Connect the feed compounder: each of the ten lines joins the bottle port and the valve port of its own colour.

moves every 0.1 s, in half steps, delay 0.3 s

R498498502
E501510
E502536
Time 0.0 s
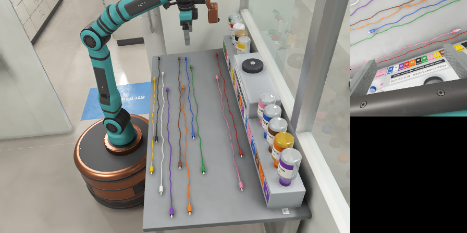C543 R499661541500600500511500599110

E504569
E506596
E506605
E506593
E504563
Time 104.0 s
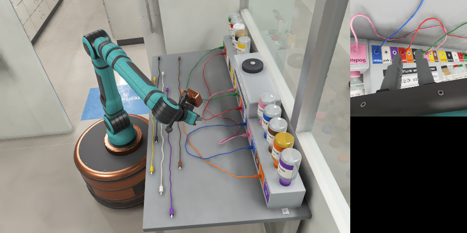C543 R501727492549568554426500567022

R452518678501456502500
R453522678501454502500
R452530676501454502500
R452540672500452500500
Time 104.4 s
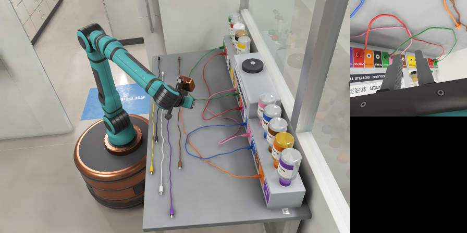C543 R494729520535568564412501548022

R455552664500452500500
R460566649500454500500
R467574624500458502500
R478576589502466502500
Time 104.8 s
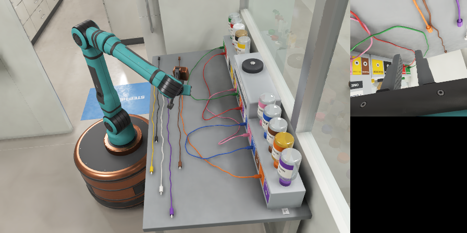C543 R487735546518568571403501524022

R487562554502476500500
R492540527500486500500
R497518512
hold
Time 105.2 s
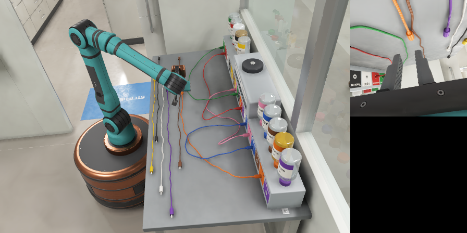C543 R483747563503568573400500504022

hold
hold
hold
hold
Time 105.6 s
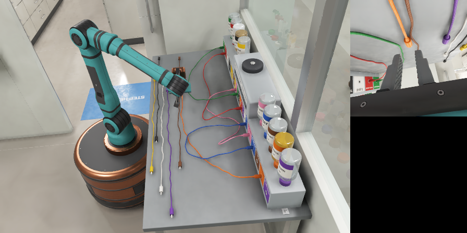C543 R482749564501568573400500502022

hold
R498500500
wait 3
R498504512
R498512526
R499528546
R499538556
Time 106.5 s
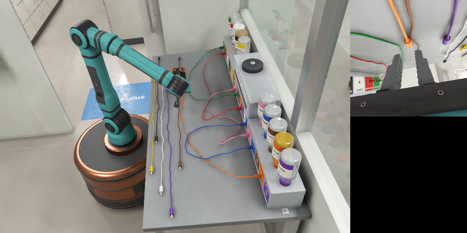C543 R482750564501568573400500502022

R499544552
R499540538
R498528522
hold
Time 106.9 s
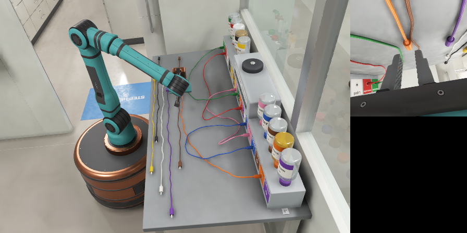C543 R483753569501568573400500502022

hold
hold
R498498502500500500478
hold
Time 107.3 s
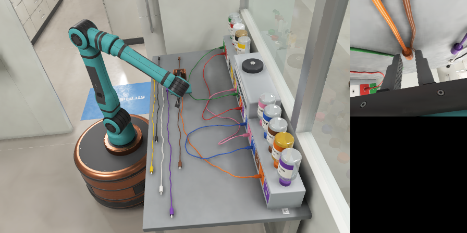C543 R483759574501568573400500502022

hold
hold
hold
hold
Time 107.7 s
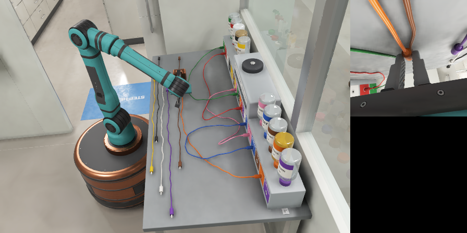C543 R483759574501568573400500502013

R500484500
R504464498500504500500
R514436496500512500500
R528414491500524500500
R551408482500540498500
R572414473500552498500
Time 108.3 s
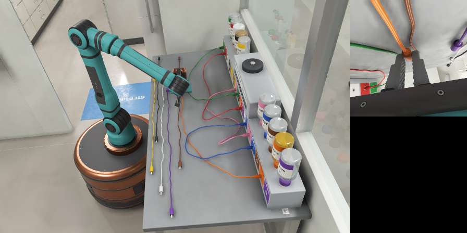C543 R483755574502568573400500504013

R589436467502560498500
R596456461502564498500
R600474457501566498500
R601484451499568498500
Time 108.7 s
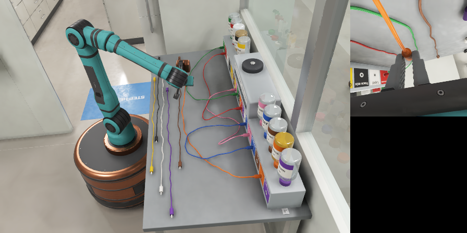C543 R491743571517569571403500523013

R602490444500568500500
R600494433499568498500
R597494419499568498500
R593496406499568499500
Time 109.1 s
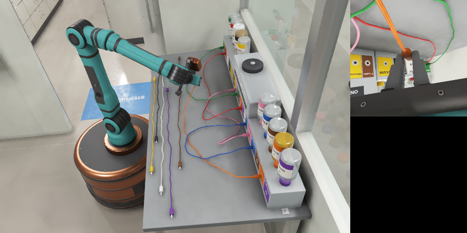C543 R509738563543568559420499559013

R588494391499568499500
R585496381498568499500
R582502376498568499500
R580512381498568499500
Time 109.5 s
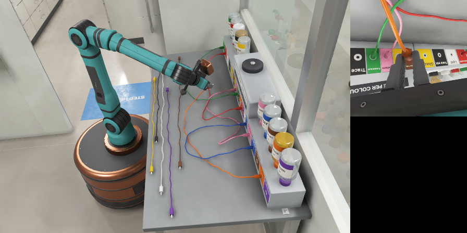C543 R525738550561568540446499584013

R578530409499564497500
R572548441499556498500
R562554470498540498500
R548550488498526500500
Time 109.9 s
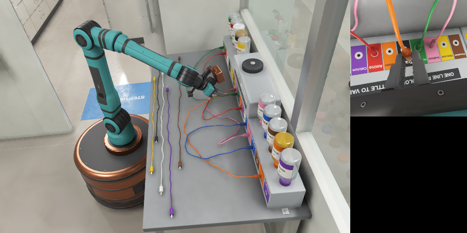C543 R536739533570569519475499597013

R528534496
hold
hold
hold
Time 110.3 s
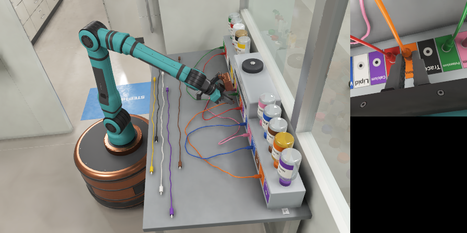C543 R547747527573568502498500600013

hold
R506498502
R512498502
R518498502
R522498502
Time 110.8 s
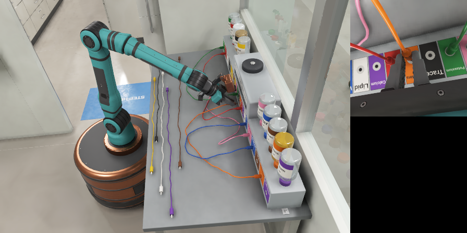C543 R547748527573568501498500600013

R524498502
R526498502
R524496502
R522498502500502498500
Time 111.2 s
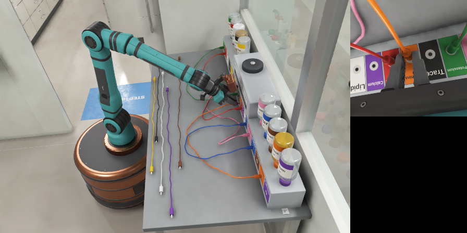C543 R551748527573569501498500600013

hold
hold
hold
R504498500
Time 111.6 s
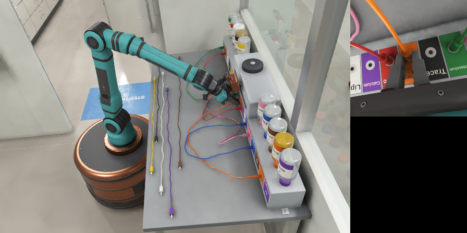C543 R553748527572569501499500600013

R498498500
R496498500
hold
hold
R498498502500500500510
